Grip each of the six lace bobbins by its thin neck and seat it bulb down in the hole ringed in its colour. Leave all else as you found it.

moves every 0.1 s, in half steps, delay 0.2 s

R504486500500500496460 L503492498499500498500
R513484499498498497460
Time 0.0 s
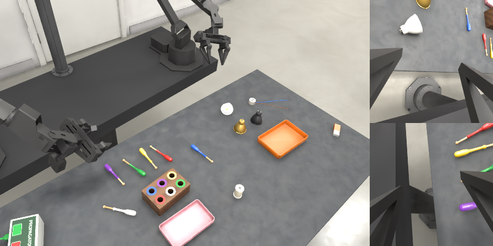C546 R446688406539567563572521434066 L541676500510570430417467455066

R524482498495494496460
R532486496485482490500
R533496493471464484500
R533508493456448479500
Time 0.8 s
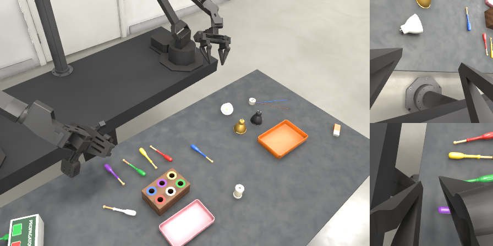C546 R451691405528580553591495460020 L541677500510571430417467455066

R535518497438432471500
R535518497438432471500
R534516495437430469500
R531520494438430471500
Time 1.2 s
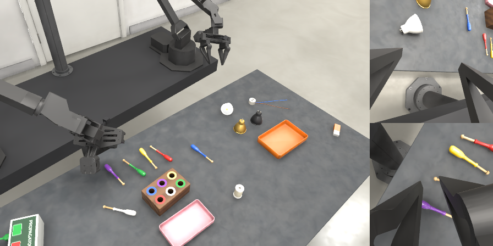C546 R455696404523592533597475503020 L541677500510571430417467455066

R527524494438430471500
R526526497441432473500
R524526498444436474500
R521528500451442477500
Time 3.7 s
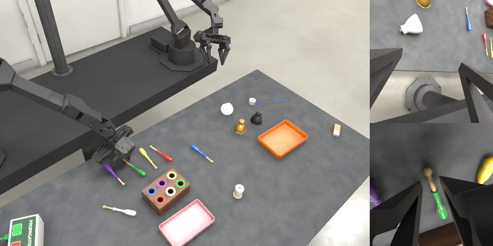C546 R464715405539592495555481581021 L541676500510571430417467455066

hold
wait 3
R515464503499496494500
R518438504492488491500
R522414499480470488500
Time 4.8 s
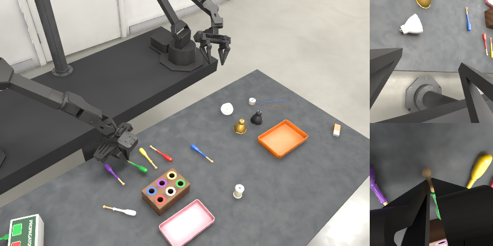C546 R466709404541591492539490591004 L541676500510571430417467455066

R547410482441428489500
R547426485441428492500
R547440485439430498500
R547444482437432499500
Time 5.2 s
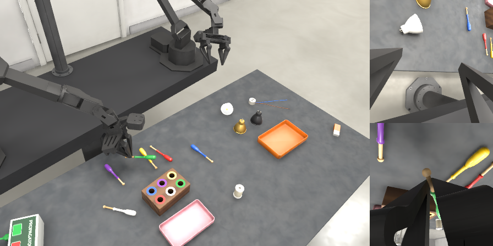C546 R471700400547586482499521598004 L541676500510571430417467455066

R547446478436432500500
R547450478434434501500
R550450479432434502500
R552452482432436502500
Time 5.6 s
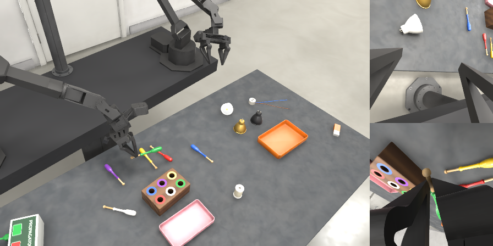C546 R477694397555579473462552577004 L541676500510571430417467455066

R553452484431436504500
R554452481430438505500
R554452479428442506500
R554452474427444504500
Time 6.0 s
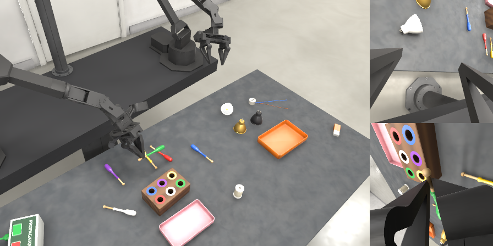C546 R484690394563570466438571533004 L541676500510571430417467455066

R553452472425446505500
R556450473423448506500
R559450474422450507500
R559452474420452508500
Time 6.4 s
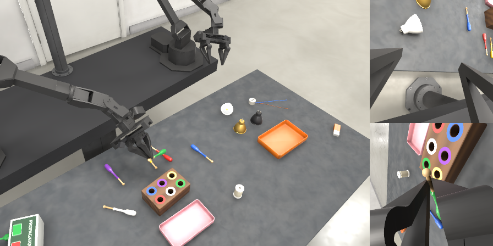C546 R490685390570559461431569480004 L541676500510571430417467455066

R559452471420454508500
R558454469421456510500
R560456468424460508500
R559460471432466506500
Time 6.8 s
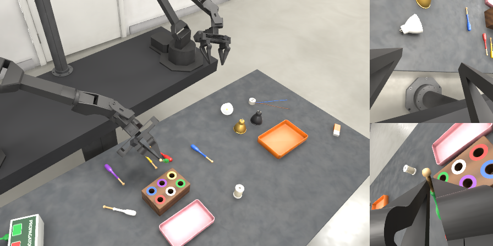C546 R498681386578546457438544435004 L541676500510571430417467455066

R558464472440472504500
R552474478451478502500
R545482482460484502500
R532492487
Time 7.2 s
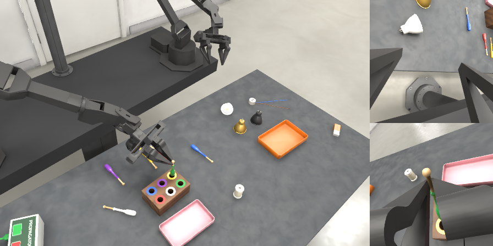C546 R507679381583535457451511414004 L541676500510571430417467455066

R521496493
hold
R508484498
R508478498
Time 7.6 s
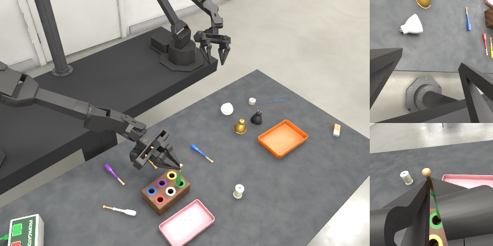C546 R510681380585532457455498410004 L541676500510571430417467455066

R508476498499500494500
R506478499
R507480508498500492500
R507484517496500489500
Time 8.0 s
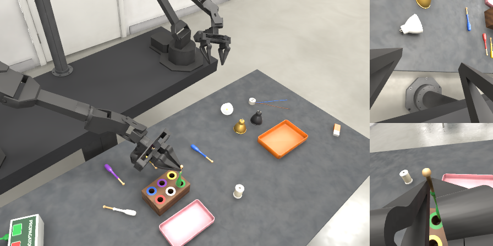C546 R511682380585532457456498410004 L541676500510571430417467455066

R508486523495498487500
R506488527496498489500
R504492519
R500498509
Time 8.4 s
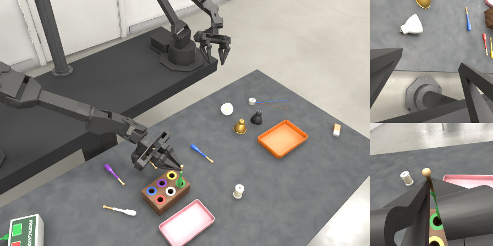C546 R511682381586528457456499410004 L541676500510571430417467455066

R501508502
R500516500497500499500
R500522500
R500522500
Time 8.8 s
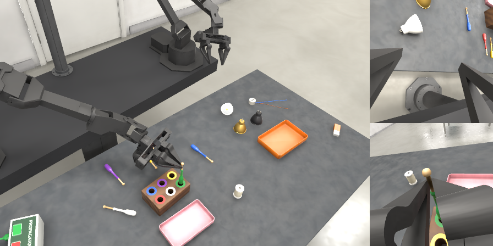C546 R511684383587526458456500410004 L541676500510571430417467455066

R501520502
R501516502
R501514502
R502512503
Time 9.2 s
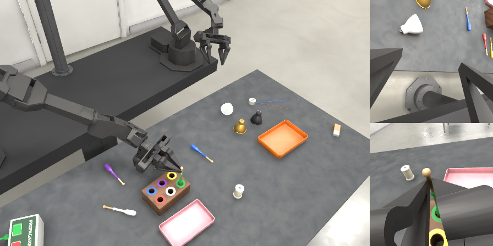C546 R511690383586527457456499410004 L541676500510571430417467455066

hold
R502496503
hold
hold
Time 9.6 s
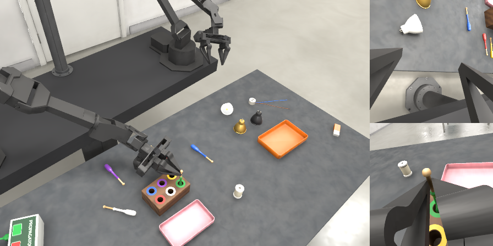C546 R511692383586526457456498410004 L541676500510571430417467455066

R501494502501500497516
hold
hold
hold
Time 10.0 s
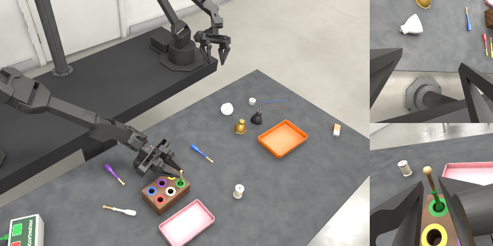C546 R511693384586526457456499410020 L541676500510571430417467455066

R497474504498498497500
R491448508498498492500
R476430511503502489500
R464414513512510484500
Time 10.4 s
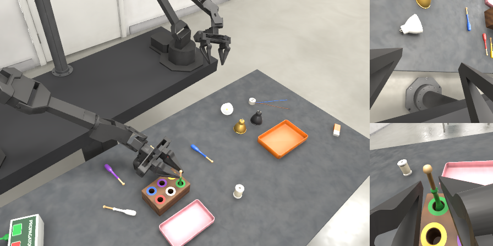C546 R510695384586527458456498410020 L541676500510571430417467455066

R452414509527524478500
R438436500544538473500
R431454488558550469500
R430464477566556467500
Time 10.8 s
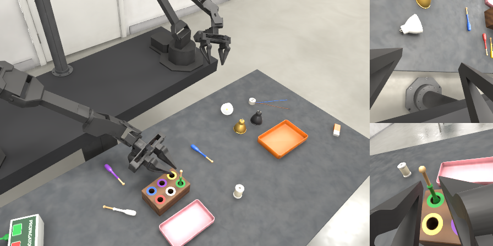C546 R503689385583528452448511416020 L541676500510571430417467455066

R434468473568558466500
R439472473568560466500
R441474473568560466500
R445478471568560466500
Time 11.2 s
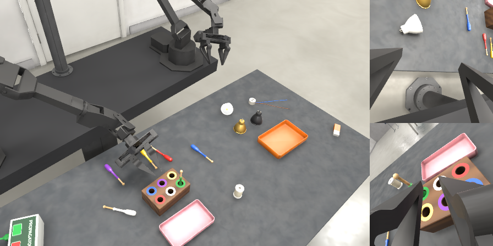C546 R492691381570537439429547447020 L541676500510571430417467455066

R448480472571560467500
R449480471571560467500
R451482470571560467500
R452482472571560467500
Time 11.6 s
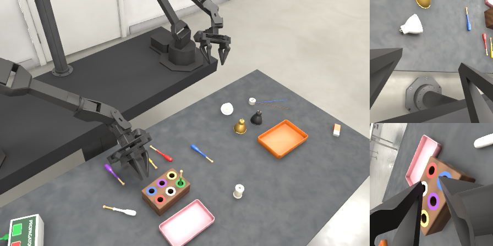C546 R483693377555552435428569495020 L541676500510571430417467455066

R453486474571558467500
R454486475571558467500
R453488474570558465500
R450490473570560465500
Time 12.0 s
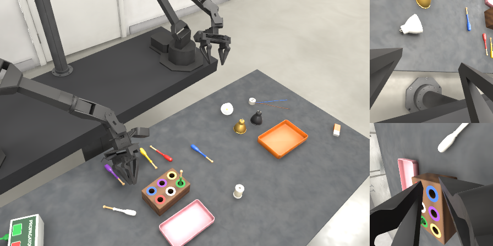C546 R475696372543569442445571544020 L541676500510571430417467455066

R449492474570560465500
R447494475569558468500
R447498475567556469500
R449502474565554468500
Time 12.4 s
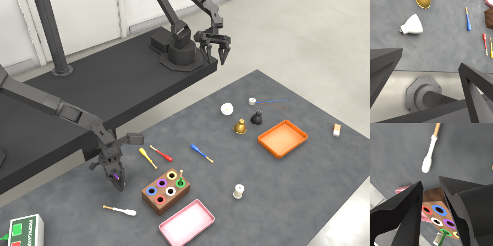C546 R466700368537583458477552582020 L541676500510571430417467455066

R456506474557550470500
R464510477547542474500
R477514483535530480500
R491520489
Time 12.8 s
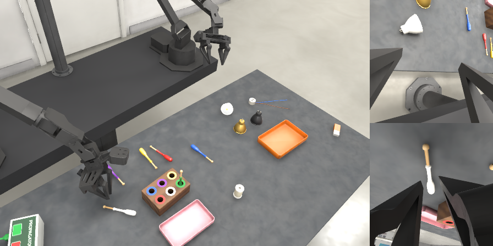C546 R457705364538589475508524597020 L541676500510571430417467455066

R503516494511508491500
hold
hold
hold
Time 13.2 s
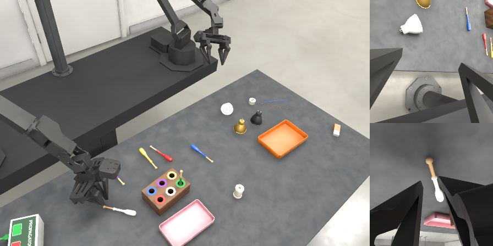C546 R456709362540590481516514598020 L541676500510571430417467455066

hold
R510504497
R517512497499502498500
R522520494
R528518493
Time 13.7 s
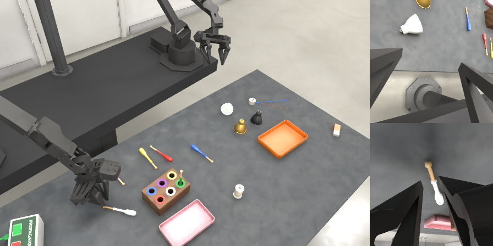C546 R456710362540590481516513598020 L541676500510571430417467455066

R527512494
R525506495
hold
hold
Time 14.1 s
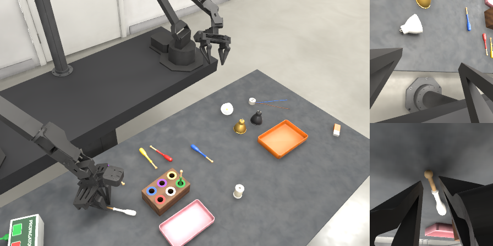C546 R457715362538590481517514598020 L541676500510571430417467455066

R518496495499500494480
hold
hold
hold
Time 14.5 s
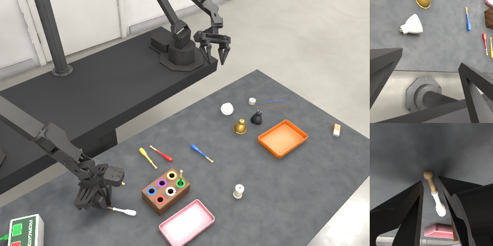C546 R458715363539590481516514598004 L541676500510571430417467455066

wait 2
R511470491502504495500
R512444493505508493500
R511418496518520495500
R514394501533536493500
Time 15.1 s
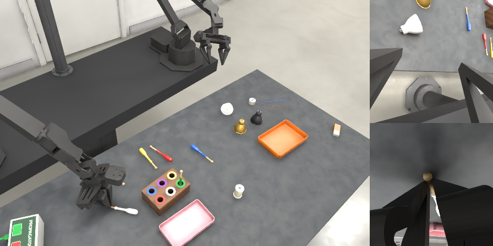C546 R458715362539590481516513598004 L541676500510571430417467455066

R520386507549550493500
R525394509559562494500
R532412512564566499500
R537426513565566502500
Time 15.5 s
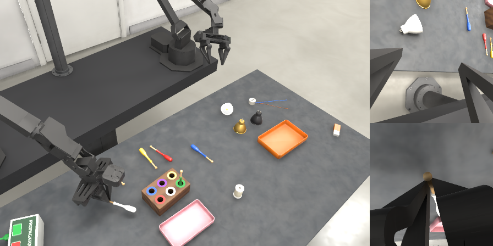C546 R458706363534593491535496594004 L541676500510571430417467455066

R545436514565564502500
R547448515565562502500
R550448515566564499500
R552446519566564499500
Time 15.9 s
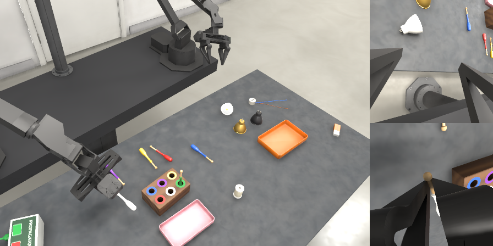C546 R463697366532594512567469567004 L541676500510571430417467455066

R555446520566562499500
R559448519566562499500
R563452518565562498500
R566452516564562496500
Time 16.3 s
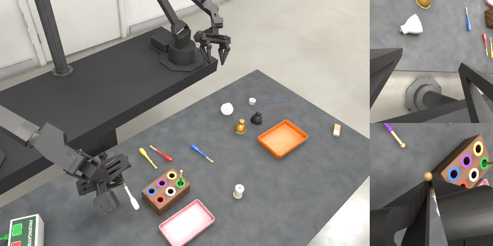C546 R469691369538586533585454524004 L541676500510571430417467455066

R568456515563562497500
R570456511563564497500
R572458510565564498500
R575456511564562496500
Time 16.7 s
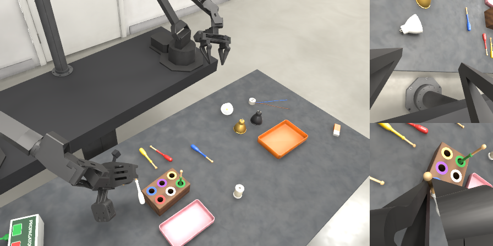C546 R478687372550573547587456476004 L541676500510571430417467455066

R578456509563560497500
R579456510558558497500
R576460512551552497500
R570468511545544495500
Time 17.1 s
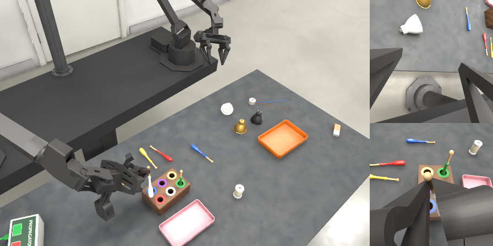C546 R489684374566557549571475434004 L541676500510571430417467455066

R564478508536536496500
R557486503529528495500
R543492499
R529492498508510493500
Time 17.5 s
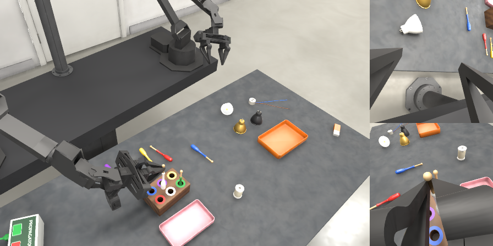C546 R498683376577546545553494415004 L541676500510571430417467455066

hold
R512482498
hold
hold
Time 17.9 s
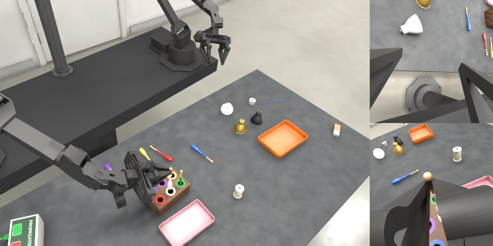C546 R502685376579544543548499412004 L541676500510571430417467455066

R510484497501500493500
R508492493501498493500
R504504495502498495500
R500512496503500496500
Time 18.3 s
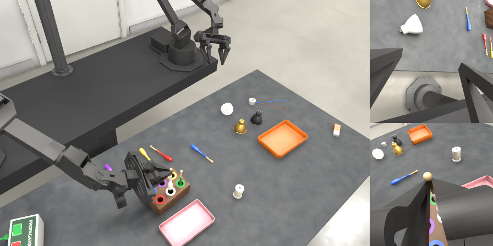C546 R502685376579543543548499412004 L541676500510571430417467455066

R500518496503500498500
R498526497
R499532498
R499530498
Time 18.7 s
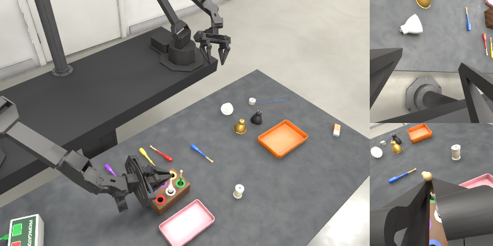C546 R502689375579542544549499413004 L541676500510571430417467455066

R500524500
R500514500
R503504501
hold
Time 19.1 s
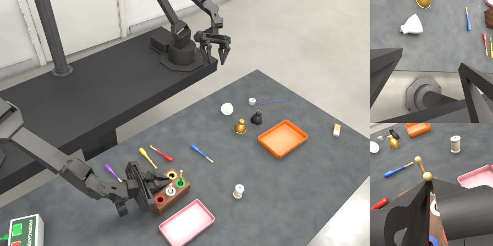C546 R501695375579543544549499413004 L541676500510571430417467455066

R501500502
hold
R499500503499498498516
hold
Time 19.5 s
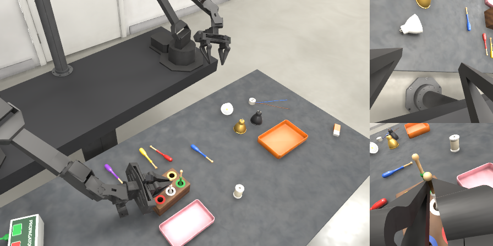C546 R502696375580542544548500412004 L541676500510571430417467455066

hold
hold
R500486500
R496462497500500496500
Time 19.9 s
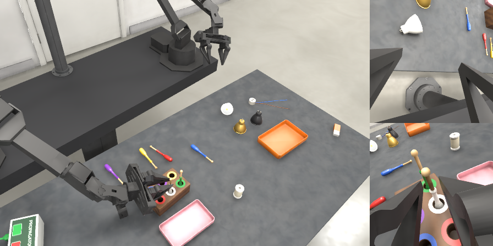C546 R501697375579542544549499413020 L541676500510571430417467455066

R487438493499498494500
R474426494492492491500
R464414497482484489500
R463428516465468487500
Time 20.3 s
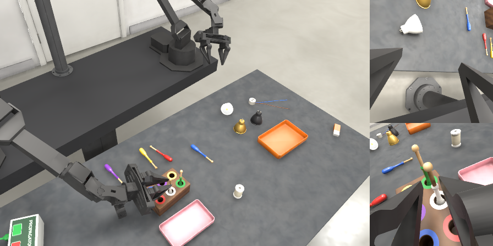C546 R499696375578543545550500413020 L541676500510571430417467455066

R466448537452454488500
R471466551440444488500
R476478555437438490500
R482490549437436490500
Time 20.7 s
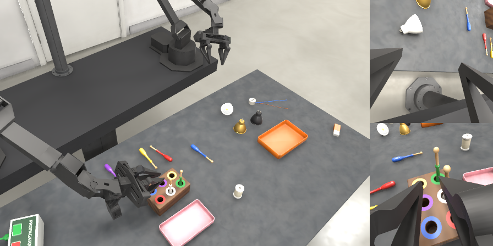C546 R493694378569552550566482427020 L541676500510571430417467455066

R485498543438436491500
R488504536438438491500
R490506535437438494500
R491510537437438494500
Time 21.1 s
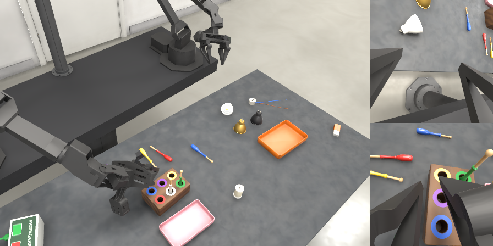C546 R488697386552568552585461464020 L541676500510571430417467455066

R492508539437436494500
R495508540436436492500
R498508540436438492500
R500508541441442492500
